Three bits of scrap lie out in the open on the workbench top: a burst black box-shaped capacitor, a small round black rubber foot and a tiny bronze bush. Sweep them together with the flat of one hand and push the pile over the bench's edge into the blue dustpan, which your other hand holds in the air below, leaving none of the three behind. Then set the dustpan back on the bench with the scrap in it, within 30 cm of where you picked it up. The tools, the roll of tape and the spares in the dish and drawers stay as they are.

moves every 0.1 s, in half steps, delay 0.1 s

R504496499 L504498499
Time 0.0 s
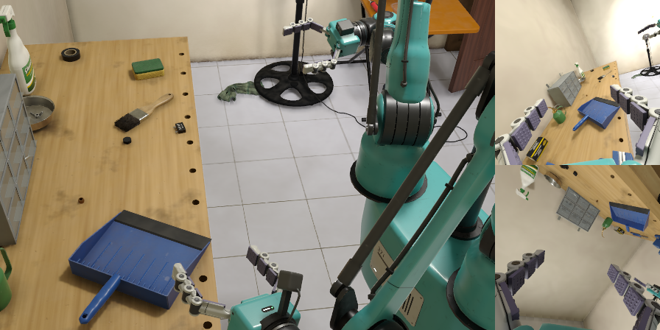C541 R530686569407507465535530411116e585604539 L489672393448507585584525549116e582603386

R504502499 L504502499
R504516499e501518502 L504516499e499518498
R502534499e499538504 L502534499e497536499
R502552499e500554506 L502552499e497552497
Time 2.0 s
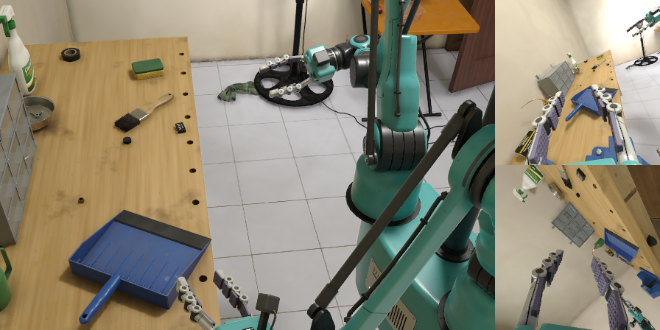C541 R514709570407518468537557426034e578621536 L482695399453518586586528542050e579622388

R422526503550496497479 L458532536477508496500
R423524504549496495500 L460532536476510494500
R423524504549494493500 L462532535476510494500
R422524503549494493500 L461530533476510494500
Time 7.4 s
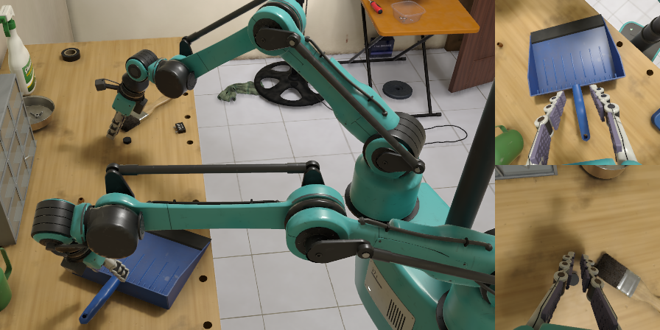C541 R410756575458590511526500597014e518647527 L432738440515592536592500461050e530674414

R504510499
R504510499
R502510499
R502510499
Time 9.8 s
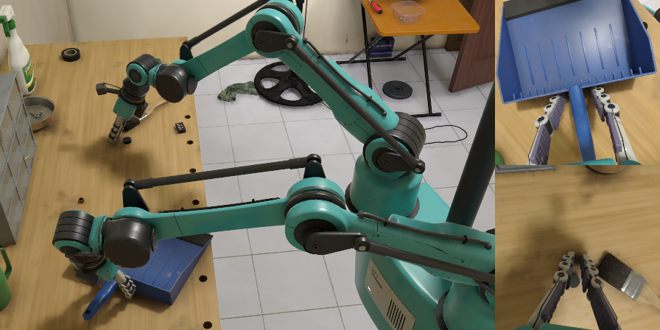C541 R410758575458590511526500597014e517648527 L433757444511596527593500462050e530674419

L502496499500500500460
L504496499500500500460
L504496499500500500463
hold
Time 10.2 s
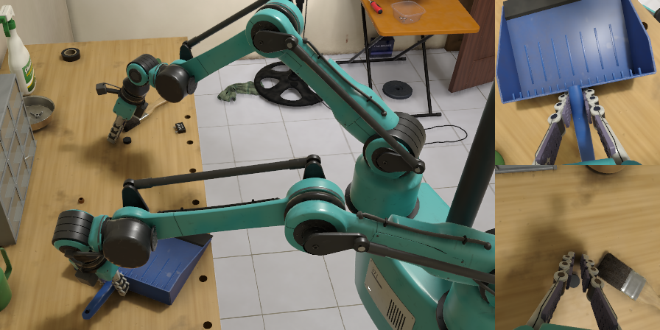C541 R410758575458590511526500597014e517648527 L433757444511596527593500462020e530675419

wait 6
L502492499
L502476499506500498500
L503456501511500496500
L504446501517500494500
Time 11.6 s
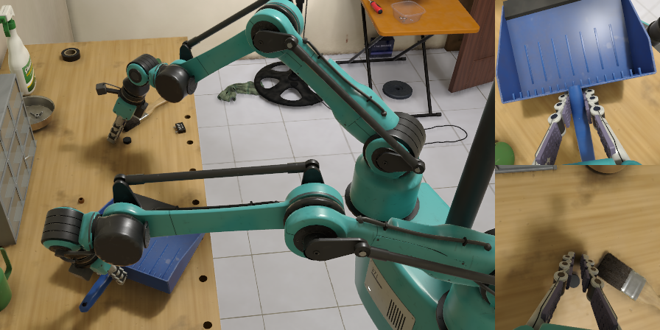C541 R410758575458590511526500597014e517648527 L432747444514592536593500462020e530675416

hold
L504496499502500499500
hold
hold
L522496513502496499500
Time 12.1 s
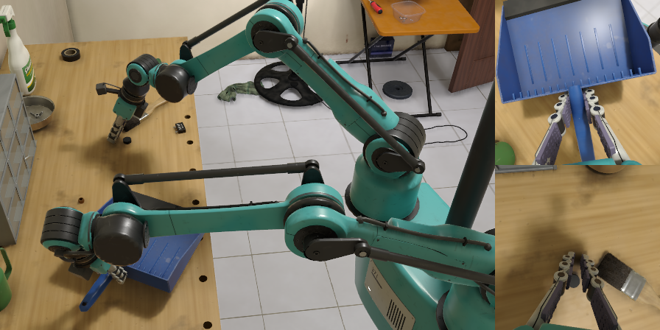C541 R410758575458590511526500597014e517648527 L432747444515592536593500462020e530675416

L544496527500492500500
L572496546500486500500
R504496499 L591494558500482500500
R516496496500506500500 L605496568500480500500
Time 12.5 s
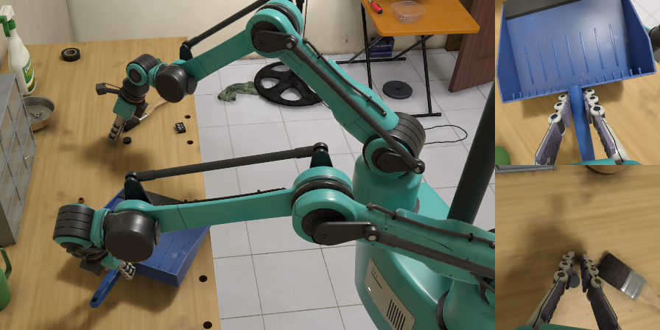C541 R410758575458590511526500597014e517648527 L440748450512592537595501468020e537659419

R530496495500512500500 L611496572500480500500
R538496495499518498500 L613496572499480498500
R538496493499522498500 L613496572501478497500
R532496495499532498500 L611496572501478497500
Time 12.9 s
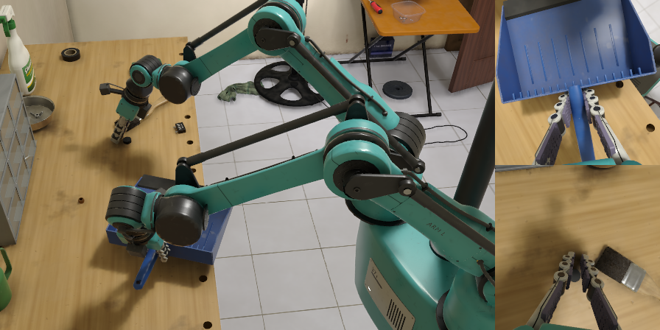C541 R414758574459590514533500594014e519645526 L458748462507593537598501480020e548642424

R530496494499538498500 L611496572501480497500
R530494494499544498500 L611496572502480499500
R533496490500546500500 L613498572502480499500
R535496485500548500500 L613498572500478500500
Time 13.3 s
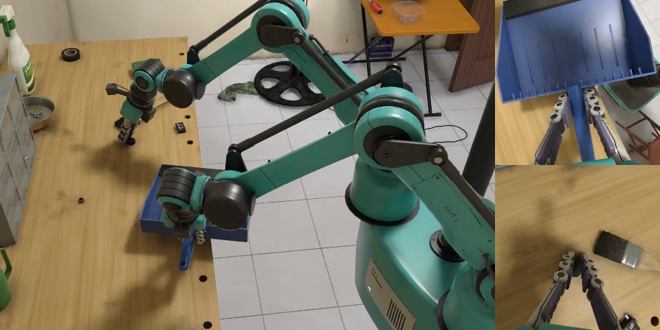C541 R419758573464591522553501585014e519643523 L476748475502592538600501493020e560632428

R537496478499546498500 L613496572499478498500
R540494471499546498500 L611496572501478497500
R546496462499546498500 L611498572502480499500
R551496447497546499500 L611500572502480499500
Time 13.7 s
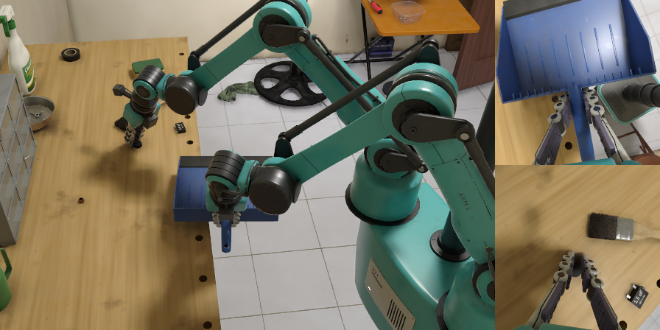C541 R425758570472591530574500567014e520640519 L495748488497593537600500506020e570625433

R556496433497544497500 L609506571502480499500
R556496420497538497500 L594530566502482499500
R555496410497530497500 L576558558502486499500
R549498406497510497500 L548586544
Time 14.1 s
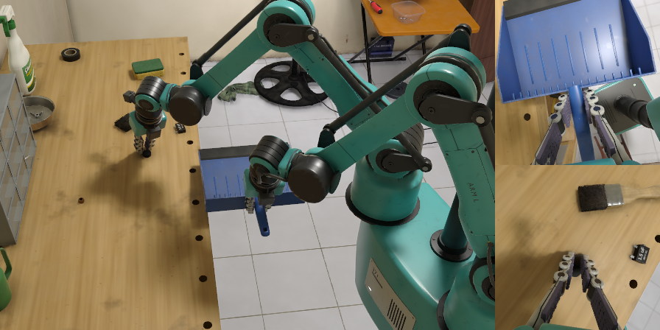C541 R434758558481592535588500547014e522636512 L512752500493593537598501518020e576624439

R546498405497492497500 L524604532
R544498410495474498500 L509612520499498498500
R542496417495464498500 L501614515
R539496431495458498500 L490604514500500500500
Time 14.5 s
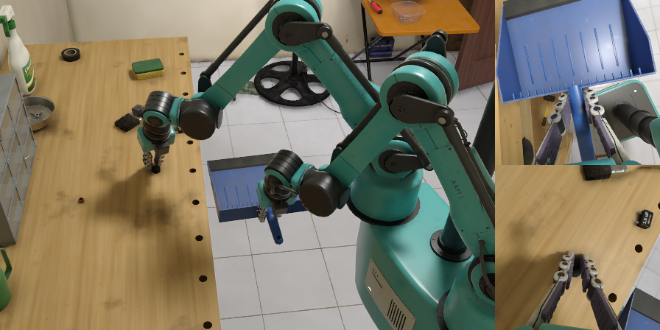C541 R442758543481593532586500551014e526631506 L516770505492593537598500521020e565636450

R533496443497454497500 L478590514
R527496456497454497500 L458560513
R523498464497454497500 L445530512
R520498472497454497500 L439508509
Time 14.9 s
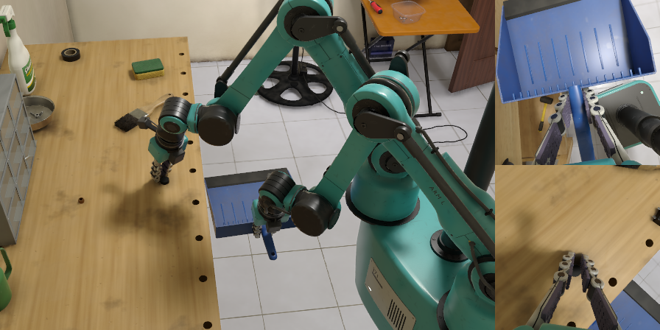C541 R447758533475594524569500572014e530627505 L511784508492593537598500521020e557648455

R519496476497454497500 L445498507
R518496481499452496500 L463496505
R515496482499452498500
R515496484499454498500
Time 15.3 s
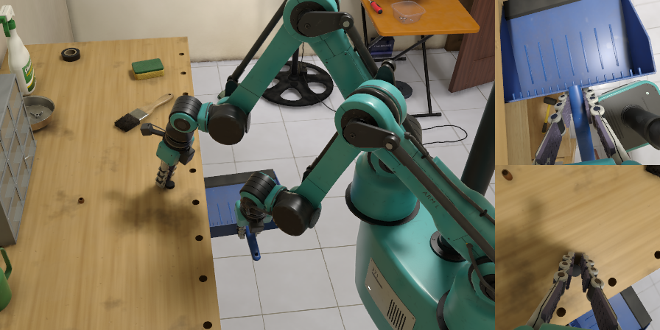C541 R450758529471594516547500588014e533626505 L503785509493593537598500520020e554650454

R515496484499454498500
R514496486499454498500
R515496488499454498500
R515498488499454498500
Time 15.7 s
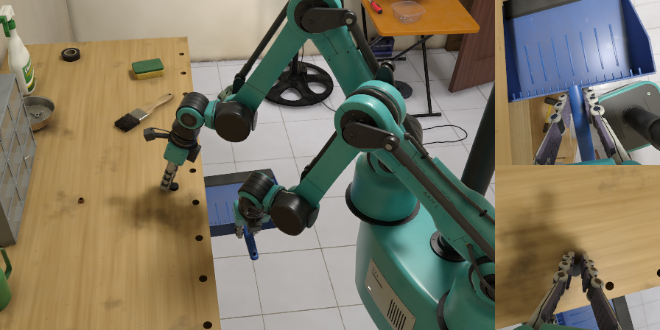C541 R452758527469595507521500598014e534625507 L502785509492593537598500521020e554650454

R517498489499454498500
R523498492499456496500
R532496495501462496500
R544496499502474493500
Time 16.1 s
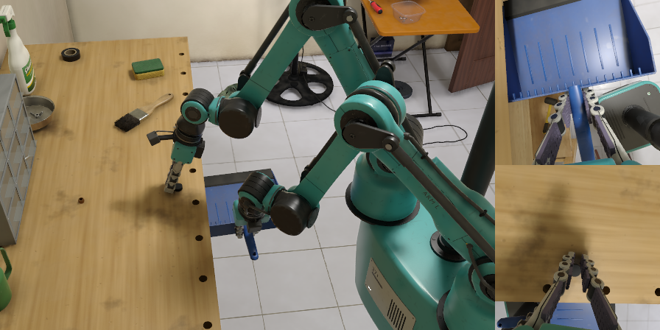C541 R455758525469595498495500600014e536624508 L502785509492593537598500521020e554650454

R555498504501488491500
R555498506
R548498504501500496500
R533496503
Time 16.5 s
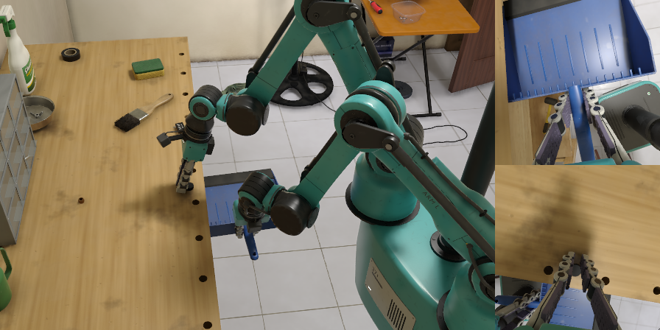C541 R463758526473596496487500599014e539623509 L502785509492593537598500521020e554650454

hold
hold
hold
hold
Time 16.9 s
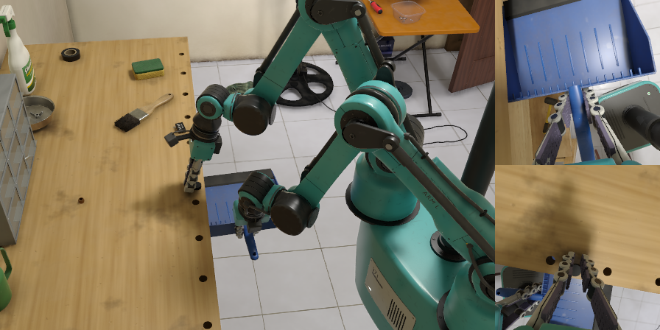C541 R466758527474597497487500599014e540622509 L502785509492593537598500521020e554650454

hold
hold
L500496500
hold
hold
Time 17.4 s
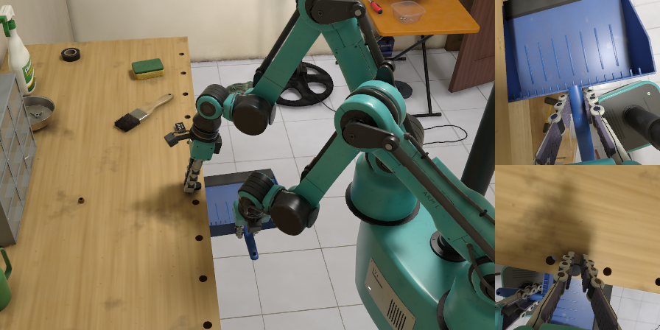C541 R466758526474597497487500599014e540622509 L502785509492593537598500521020e554650454

hold
R486482497
R468466493
R440446488501498502500
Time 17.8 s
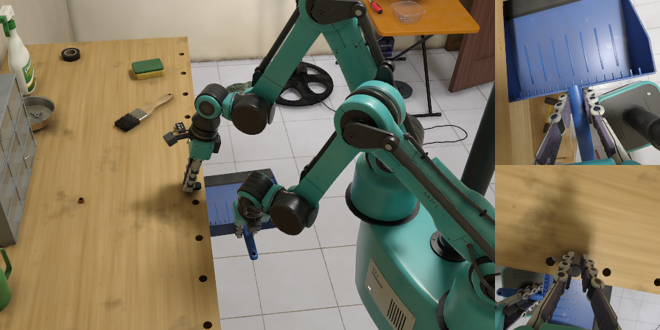C541 R463756526474597497487500599014e540622508 L502785510492593537598500521020e554650454

R419438482499494504496
R398450477498492507500
R384468472497490510500
R372484470498490511500
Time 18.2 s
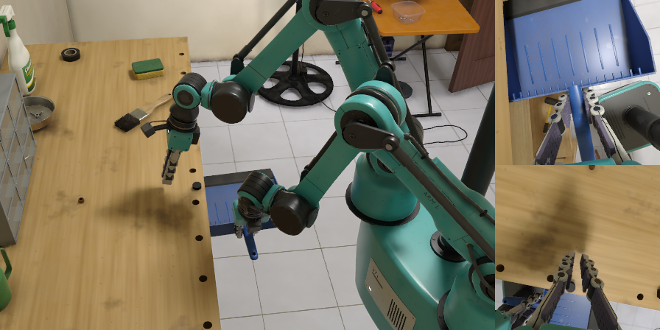C541 R447748523472596495483500599009e539622506 L502785509492593537598500521020e554650454

R370490469498490513500
R370490469498490513500
R370490469497488514500
R370490469497488514500
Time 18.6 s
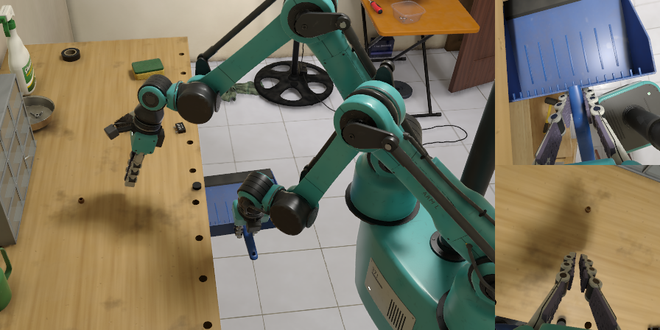C541 R425747518467594492477500597009e528629506 L502785509492593537598500521020e554650454

R370492469497488514500
R374502469498490511500
R383514470498490511500
R406524476497492510500
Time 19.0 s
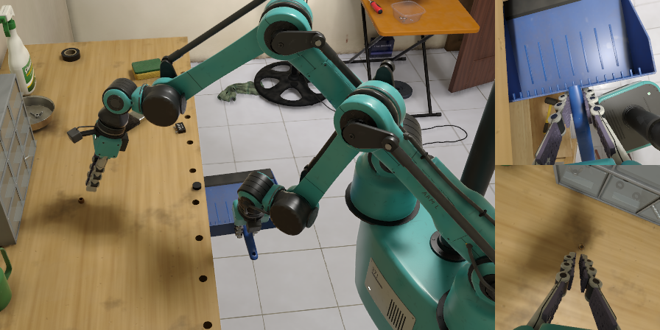C541 R403748512462592488471500596009e517639505 L502785509492593537598500521020e554650454

R433528484499494509500
R463520492
R485510495
R497500497499500503500
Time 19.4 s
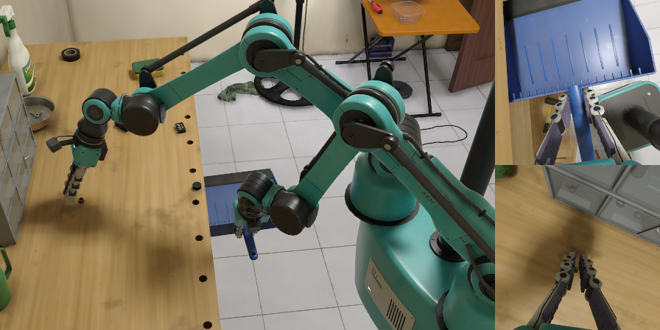C541 R394752511459590487468500595009e511646505 L502785510492593537598500521020e554650454

hold
hold
hold
R504512505500502500500
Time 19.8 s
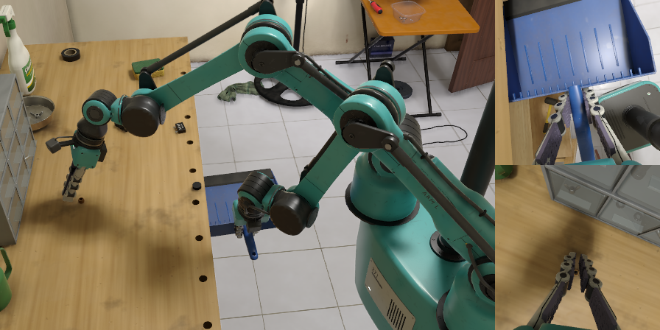C541 R394752510459590486468500595009e511646505 L502785509492593537598500521020e554650454

R508528510500504500500
R518530515
R526522514
R539508514501502497500
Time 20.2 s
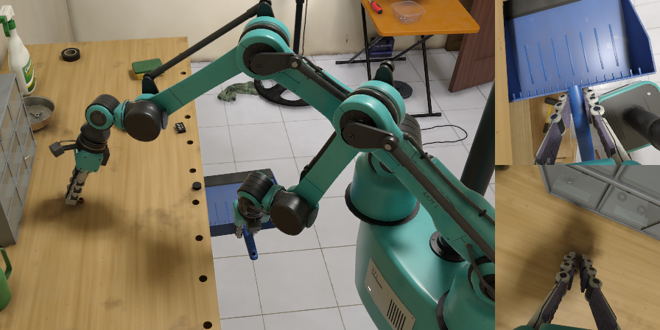C541 R396757512458590487470500595009e510647506 L502785510492593537598500521020e554650454

R550500516
R566496519
R578496523501500497500
R588496526502500495500
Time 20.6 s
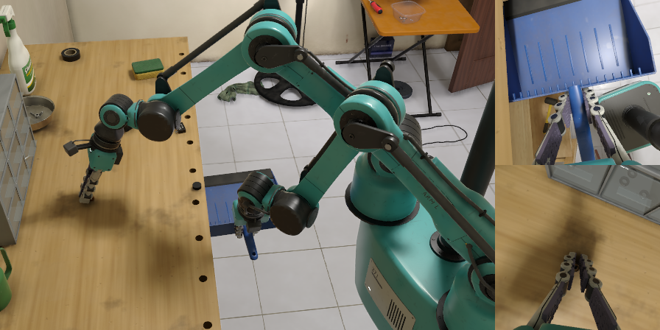C541 R405758516459590487470500596009e515642507 L502785509492593537598500521020e554650454

R595496527
R598496529502500493500
R598496529
R597496527502502493500
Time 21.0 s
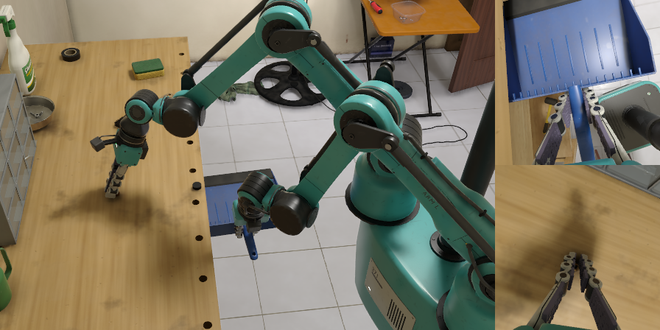C541 R421758521462592488470500596009e521636509 L502785509492593537598500521020e554650454

R597496527502504495500
R599496526502506495500
R599496528501506496500
R599498526502508493500
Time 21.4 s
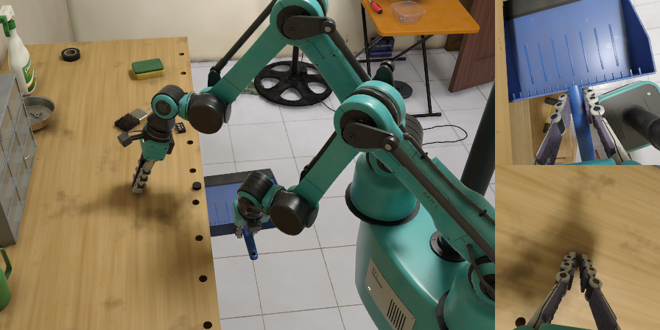C541 R437758525464593490473500596009e529630511 L502785509492593537598500521020e554650454

R599498526501512491500
R597498522502518489500
R595496521502522487500
R585496516503518486500
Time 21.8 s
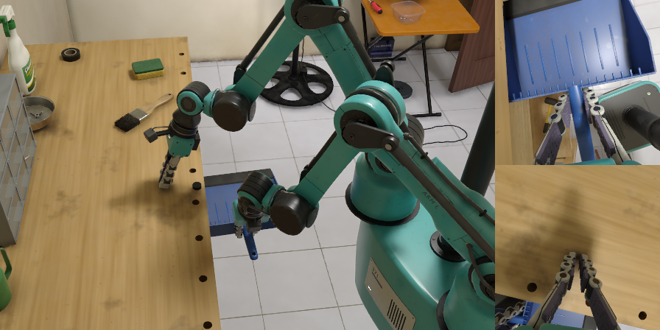C541 R454758530468595494482500598009e535625511 L502785510492593537598500521020e554650454

R574496511503510486500
R560498508
R549498506
R533496503
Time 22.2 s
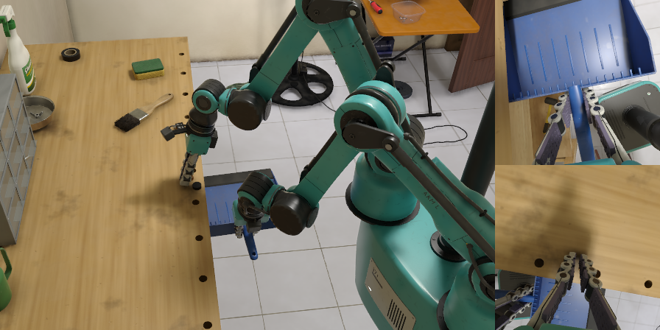C541 R465758532473596497487500599009e539623511 L502785509492593537598500521020e554650454

R517496500499500498500
hold
hold
hold
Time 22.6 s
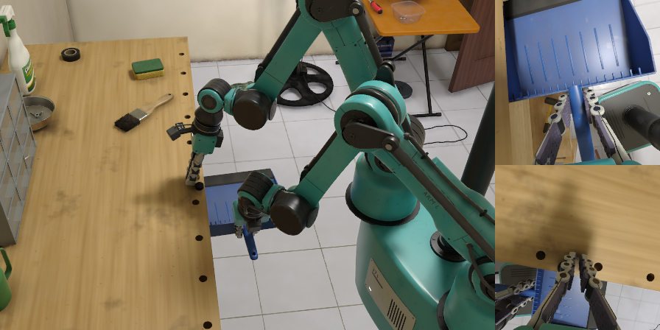C541 R466758532474597496487500599009e540622511 L502785509492593537598500521020e554650454

hold
R486480497
R471466498500502500500
R464450511500510500500
R468444529501522502506
